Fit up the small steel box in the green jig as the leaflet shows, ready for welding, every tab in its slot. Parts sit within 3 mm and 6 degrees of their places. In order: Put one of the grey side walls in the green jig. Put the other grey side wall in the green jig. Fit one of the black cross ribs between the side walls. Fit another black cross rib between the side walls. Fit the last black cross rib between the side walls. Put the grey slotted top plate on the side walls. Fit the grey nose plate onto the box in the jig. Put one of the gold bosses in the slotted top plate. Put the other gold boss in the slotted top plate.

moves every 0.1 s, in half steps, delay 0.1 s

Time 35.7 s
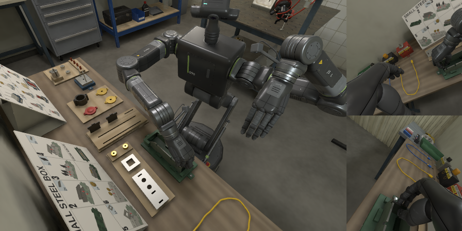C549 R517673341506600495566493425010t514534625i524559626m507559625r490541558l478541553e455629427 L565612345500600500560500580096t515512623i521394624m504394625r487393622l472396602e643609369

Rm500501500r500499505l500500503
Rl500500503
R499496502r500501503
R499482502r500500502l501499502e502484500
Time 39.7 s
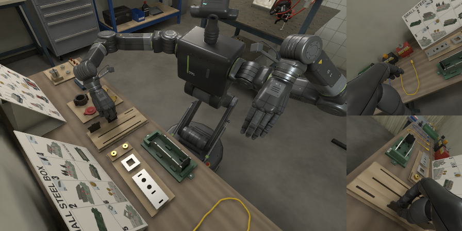C549 R434674400500600500567500426001t515536625i524552626m507553625r490540566l478539560e419633493 L565612345500600500560500580096t515512623i521394624m504394625r487393622l472396602e643610369

Rt502515495i499497498m499497498l501500497
Ri499497498r500500497l501500497
R500496502t501513496i499496498r500500497
R500490502i499496498r500500497l500500498
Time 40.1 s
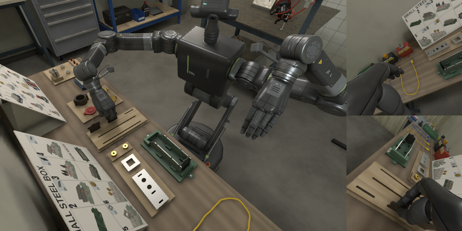C549 R434674400500600500567500426000t515538625i524551626m506553624r490540562l479539556e419633493 L565612345500600500560500580096t515512623i521394624m504394625r487393622l472396602e643610369

R500470502i499496498r500500497l500500498
R502450500
R511426493i499496498r500501497l500501498
R527416485i499498498m500496498l500501498e502462475
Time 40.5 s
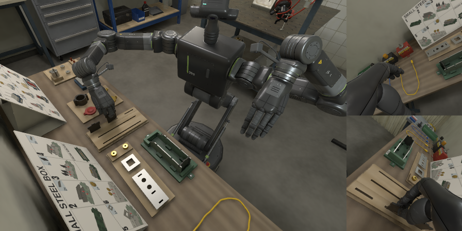C549 R434668400500600500567500426000t514538625i523550626m506554625r491540559l479540554e419630491 L565612345500600500560500580096t515512623i521394624m504394625r487393622l472396602e643610369

R557436464500498500500e504466458
R584470445500498498500e507480443
R603492432500498498500t503513495i500498498r499501499l500501499e511490427
R612496426498498499500e517488418
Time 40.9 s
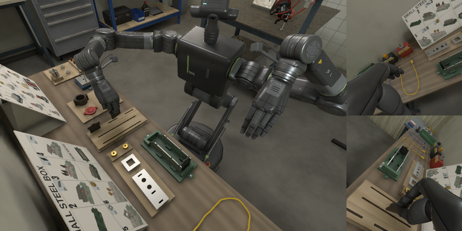C549 R447657391501600499568499427000t513538625i523550626m506554625r491541557l479541552e420625480 L565612345500600500560500580096t515512623i521394624m504394625r487393622l472396602e643610369

R616498425498498499500e524488410
R616498425498498499500t503513496r500502499e531488406
R612498426e538488409
R614498426495498497500e546488407
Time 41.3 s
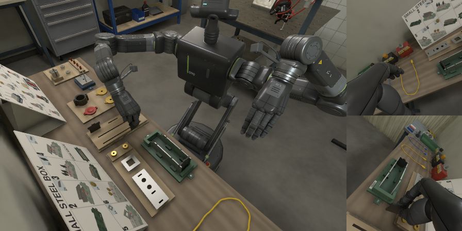C549 R471657375502600499569498428000t514538624i524550626m506554625r490542556l478541551e427622460 L565612345500600500560500580096t515512623i521394624m504394625r487393622l472396602e643610369

R612496426e552490409
R610496428e561492409
R609498431498498499500e568492414
R602500435e572494421
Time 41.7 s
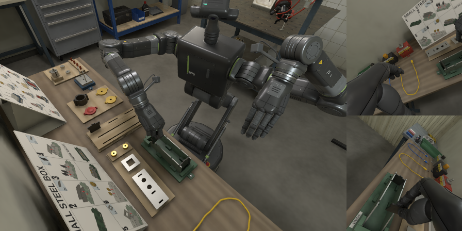C549 R495657359503600498570496429000t514538624i524550626m506554625r490543556l478541551e440620441 L565612345500600500560500580096t515512623i521394624m504394625r487393622l472396602e643610369

R575498451e558496443
R548498470498500499500e537500466
R520498487e517500486
R503498497498500499500
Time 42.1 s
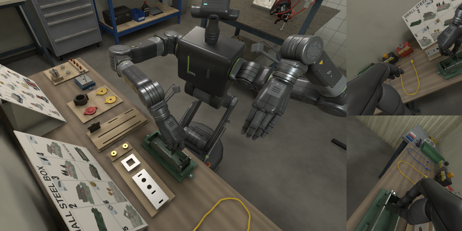C549 R510658350504600497571495429000t514538624i524550626m506554625r490543556l478541551e449619432 L565613345500600500560500580096t515512623i521394624m504394625r487393622l472396602e643610369

hold
hold
hold
Rt504513496i499498499m500495498
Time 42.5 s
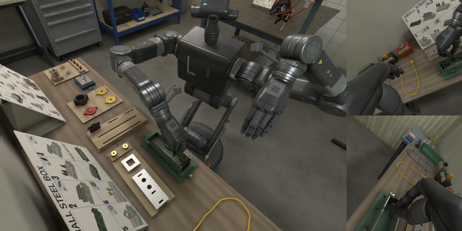C549 R510658349504600496571495429000t514538624i524550626m506554625r490543556l478541551e449619433 L565612345500600500560500580096t515512623i521394624m504394625r487393622l472396602e643610369

R499496504
hold
R499494504
hold
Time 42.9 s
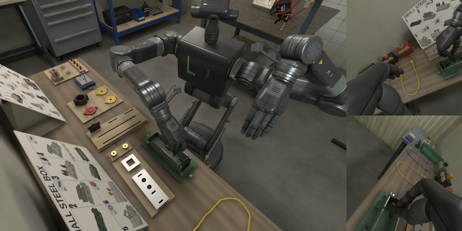C549 R510658349504600496571495429000t514538625i523550626m506554625r490543556l478541551e449619433 L565612345500600500560500580096t515512623i521394624m504394625r487393622l472396602e643610369

hold
hold
R500500502500506500500
R500502502500510502500
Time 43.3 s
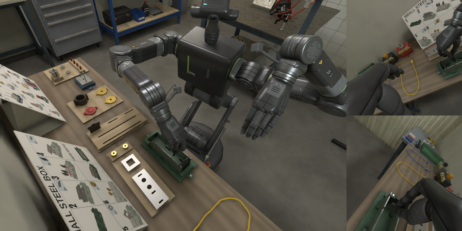C549 R510658349504600497569495428000t514538625i523550626m506554625r490543556l478541551e449619433 L565612345500600500560500580096t515512623i521394624m504394625r487393622l472396602e643610369

R500502502500514502500
R500502502500516502500
R500502500500518502500
R500504500500516502500
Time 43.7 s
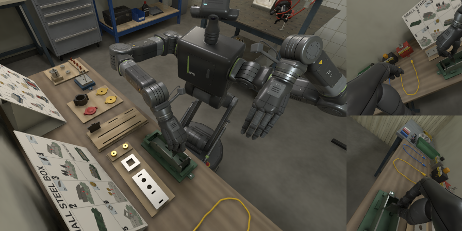C549 R510659349502600497561496421000t514538625i523550626m506554625r490543556l478541551e449617433 L565612345500600500560500580096t515512623i521394624m504394625r487393622l472396602e643610369

R500512502500510502500
R500520502
R500530502
R499534502e500512498
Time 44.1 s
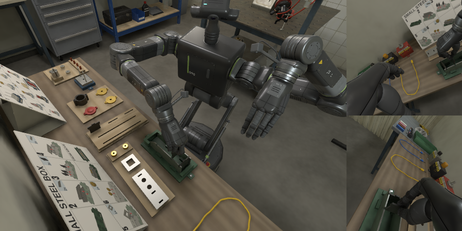C549 R510663349501600497557497418000t514537625i523550626m506554625r490543556l478541551e449618433 L565612345500600500560500580096t515512623i521394624m504394625r487393622l472396602e643610369

R499534504
R499530504i500499499
R501526504
R500520502
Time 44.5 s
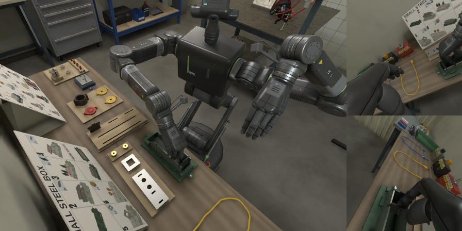C549 R510670349501600497558497418000t514538625i523550626m506554625r490543556l478541551e448621433 L565612345500600500560500580096t515512623i521394624m504394625r487393622l472396602e643610369

R500516502
R500510502
R499504502
hold
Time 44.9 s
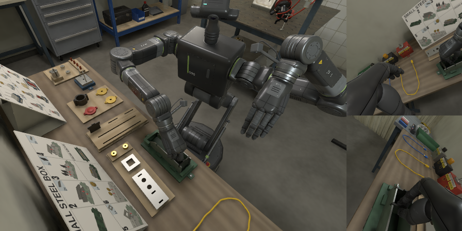C549 R510673349501600497558497418000t514538625i523550626m506554625r490543556l478541551e448622433 L565612345500600500560500580096t515512623i521394624m504394625r487393622l472396602e643610369

hold
Rt503510497m500496498
Rt501503499i500499500m500499499
Rt500499500i500501500m500501500
Rt500499500i500502501m500502500
Rt500498500i500502500m500502500
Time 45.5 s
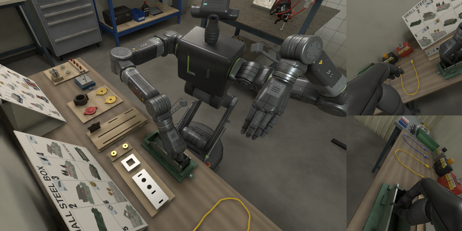C549 R510673349501600497558497418002t514536625i523551626m506555625r490543556l478541551e448622433 L565612345500600500560500580096t515512623i521394624m504394625r487393622l472396602e643610369

Rt500498500i500506501m500503500
Rt501495499i501509500m500506500r500499501l500499501
Rt501496500i501514500m500504501r500499502l500499504
Rt501498500i501512500r500498506l500499503
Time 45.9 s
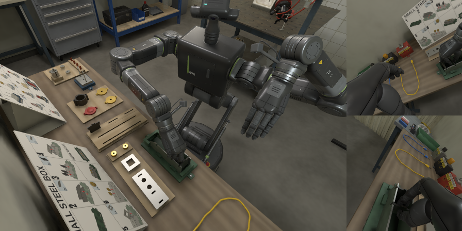C549 R510673349501600497558497418012t515532624i524558626m507560625r490542557l478541552e448622433 L565612345500600500560500580096t515512623i521394624m504394625r487393622l472396602e643610369

R500496502t500501500i500504499r500499504l501499506
Rr500497504
Ri500497499r500498503l501499504
R499490504r500499503l500500502
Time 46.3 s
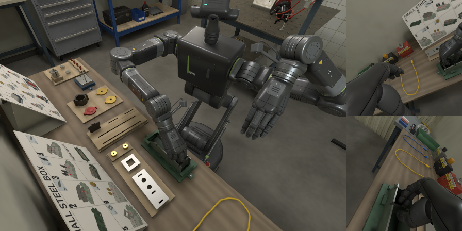C549 R510673349501600497558497418014t515532624i524562625m507560626r490539562l479539558e448622433 L565612345500600500560500580096t515512623i521394624m504394625r487393622l472396602e643610369

R499470504i500499500l500500501
R493452506m500501500r500500502
R468454514r500501502
R441466526500498500500e465486535
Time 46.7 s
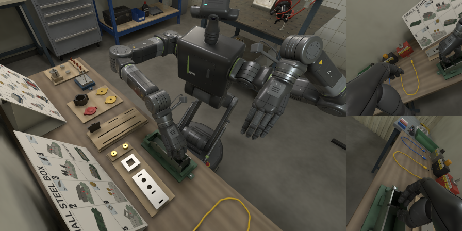C549 R507666350501600497558497418013t515533624i524561625m507561626r490539565l479539559e447619434 L565612345500600500560500580096t515512623i521394624m504394625r487393622l472396602e643610369

R407484541500496500500e447500554
R384494548502496500500e438512568
R373500553502496500500e439522572
R373502553502494500500e446522575
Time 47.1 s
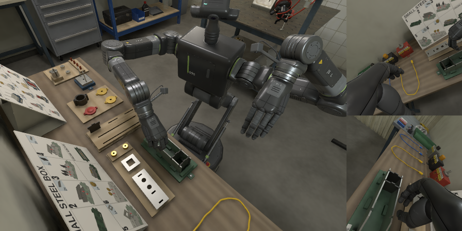C549 R485664358501600497560497420014t515533624i524561625m507561626r490540566l479539559e434621448 L565612345500600500560500580096t515512623i521394624m504394625r487393622l472396602e643610369

R373502553502494500500e454522573
R377500552502494501500e463520568
R373502553502494501500e469518561
R375500552e475516557
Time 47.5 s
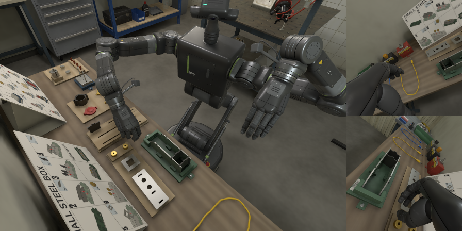C549 R459665369501600498563498423014t515533624i524561625m507561626r490540566l479539559e426625462 L565612345500600500560500580096t515512623i521394624m504394625r487393622l472396602e643610369

R373500553500496500500e480514552
R375500552500494500500e485510541
R375502552502494501500e490508529
R380504549502496501500e493508522
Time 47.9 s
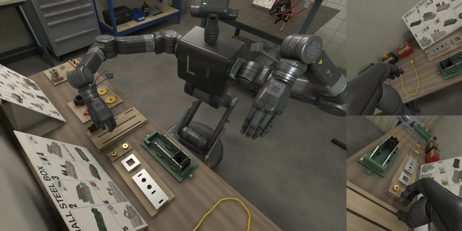C549 R432665380501600499566498425014t515533624i524561625m507561626r490540566l479539559e422628472 L565612345500600500560500580096t515512623i521394624m504394625r487393622l472396602e643610369

R406510539e496506509
R439514527500498500500
R470506513
R491502506500498502500
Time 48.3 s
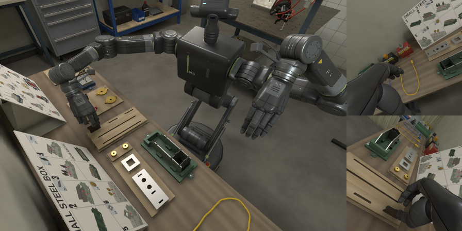C549 R417668385501600499567498426014t515533624i524561625m507561626r490540566l479539559e422629474 L565612345500600500560500580096t515512623i521394624m504394625r487393622l472396602e643610369

hold
hold
hold
hold
R500504502
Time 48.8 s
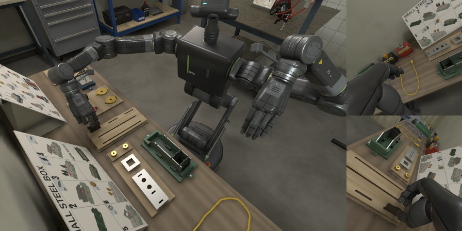C549 R417668385500600499567499426014t515533624i524561625m507561626r490540566l479539559e422629474 L565612345500600500560500580096t515512623i521394624m504394625r487393622l472396602e643610369

R500510502
R500520502
R500526502502500500500
R499524502
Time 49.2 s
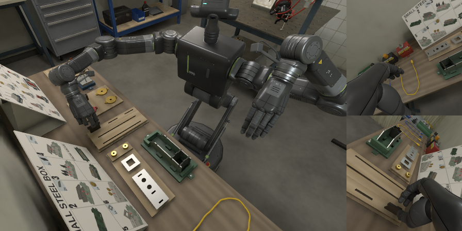C549 R417671385500600499567499426014t515533624i524561625m507561626r490540566l479539559e422631474 L565612345500600500560500580096t515512623i521394624m504394625r487393622l472396602e643610369

R499516502t500503500i500497500m500497500
Rt500505500i500495500m500494500
Ri500495500
Rt500505500i500495500m500494500
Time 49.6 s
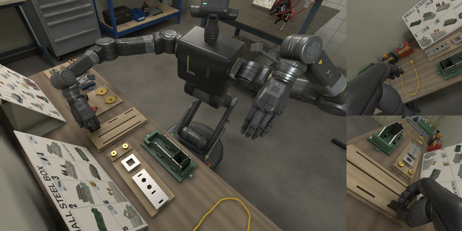C549 R417674385501600500567500426007t515536624i524557625m507557626r490540566l479539559e422632474 L565612345500600500560500580096t515512623i521394624m504394625r487393622l472396602e643610369

R500498502t500504500i500495500m500494500
Rt500505500i500495500
Rt501504498i499499499m499498498
Rt501509496i499498498m499497497r500500498l500500498
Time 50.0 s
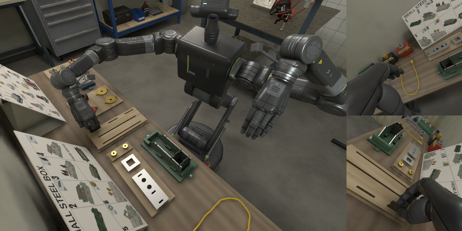C549 R417674385501600500567500426001t515537625i524553626m507553627r490540566l479539559e422632474 L565612345500600500560500580096t515512623i521394624m504394625r487393622l472396602e643610369

Rt502513495i498496498m499495497r500500497
R500496502t501511496m500495497l501500497
R500488502i499495498m500494497r500500497
R500470502r500500497l501501498
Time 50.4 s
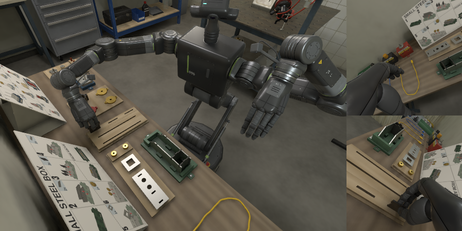C549 R417674385501600500567500426000t515539624i523554626m506554625r490540563l479539557e422632474 L565612345500600500560500580096t515512623i521394624m504394625r487393622l472396602e643610369

R504448501l500500498
R516426498r500500497l500500498e501464496
R533414492e504458493
R570438483r500501497l500501498e504470493
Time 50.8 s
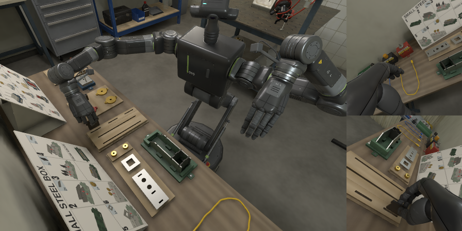C549 R419663385500600500567500426000t515539624i524554625m507554625r491540560l479540554e422626473 L565612345500600500560500580096t515512623i521394624m504394625r487393622l472396602e643610369

R605468473498498499500e504486491
R624494468e505496485
R629496465497498497500r499501498l500501498e507496478
R636496466497498497500e512494464
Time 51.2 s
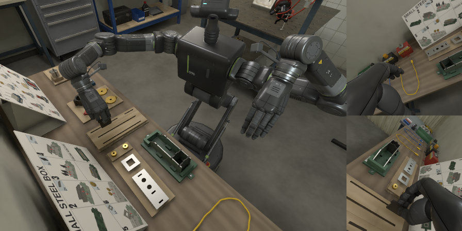C549 R441657379501600499568499427000t515539624i524554625m507554625r491541558l479541552e423624469 L565612345500600500560500580096t515512623i521394624m504394625r487393622l472396602e643610369

R638498467497498497500e517490457
R634496466r500502499e522488447
R634498466497498497500e527486442
R632496467
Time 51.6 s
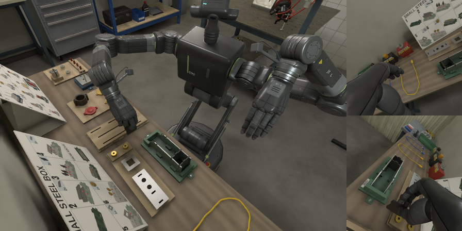C549 R469657371503600498569497428000t515539624i524554625m507554625r490542556l478542551e428621459 L565612345500600500560500580096t515512623i521394624m504394625r487393622l472396602e643610369

R621498471498498499500
R593498478498498499500
R558498486
R528498495498500499500
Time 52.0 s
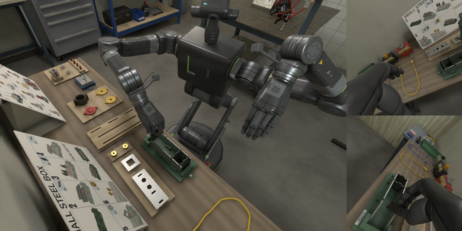C549 R492657365504600497570495429000t515539624i524554625m507554625r490543556l478542551e434619449 L565612345500600500560500580096t515512623i521394624m504394625r487393622l472396602e643610369

hold
hold
hold
R499502502500498500500
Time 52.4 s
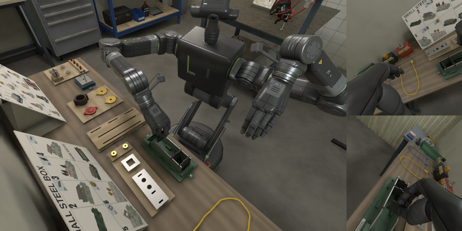C549 R494657365504600496570495429000t515539624i524554625m507554625r490543556l478542551e434619448 L565612345500600500560500580096t515512623i521394624m504394625r487393622l472396602e643610369

R499510502500496500500
R501516504
R501520504500498502500e500502500
R499528502
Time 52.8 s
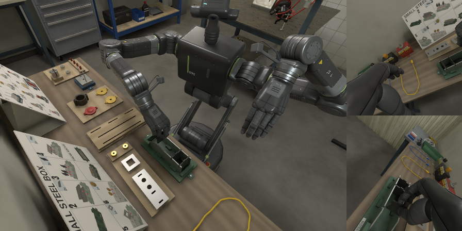C549 R494660365504600497571495430000t515539624i524554625m507554625r490543556l478542551e434621448 L565612345500600500560500580096t515512623i521394624m504394625r487393622l472396602e643610369

R499536502
R500538502
R499534502
R499528502
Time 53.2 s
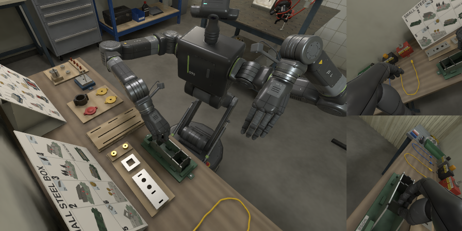C549 R494668364503600497572496430000t515539624i524554625m507554625r490543556l478542551e434625448 L565612345500600500560500580096t515512623i521394624m504394625r487393622l472396602e643610369

R501520504
R501514504
R499512502
R499506502
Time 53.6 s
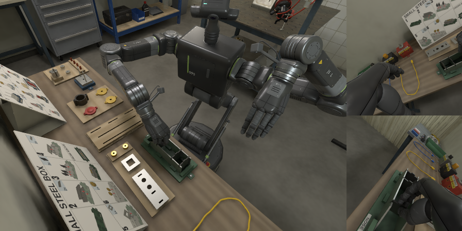C549 R494672365503600497572496430000t515539624i524554625m507554625r490543556l478542551e434627448 L565612345500600500560500580096t515512623i521394624m504394625r487393622l472396602e643610369

hold
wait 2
Li501500500r500508501l500501501
Li502500500m501500500r500538496l502520507
Lm502500500r502563471l505552498
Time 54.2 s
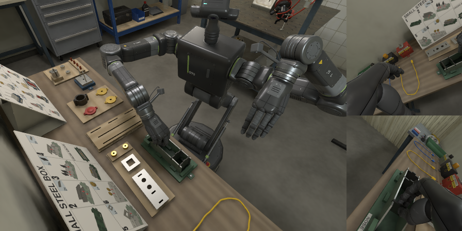C549 R494673365503600497572496430000t515539624i524554625m507554625r490543556l478542551e434627448 L565612345500600500560500580096t515512623i522394624m504394625r487398622l472397603e643610369

Li502500500r502554450l507563471
Lr503528451l505542452
Lr501505472
Ll501500484
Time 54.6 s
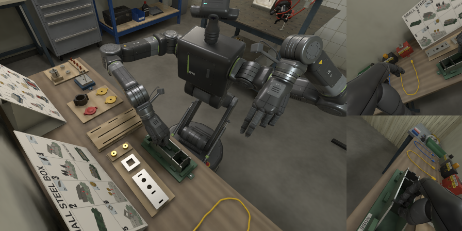C549 R494673365503600497572496430000t515539624i524554625m507554625r490543556l478542551e434627448 L565612345500600500560500580096t515512623i524395624m506394625r490460572l479462570e643610369

Lr500499497l501500498
Rt500505499i499498500m499497499 L492502500t500495501i500509501m500506500r500500499l500500497
Rt500501500i500499500m500499500 L476512495500502500500t500489501i500514501m500511500r500500499
R500498502t500499500i500501500m500501500 L454528488500504500500t500489501i500514500m500512500
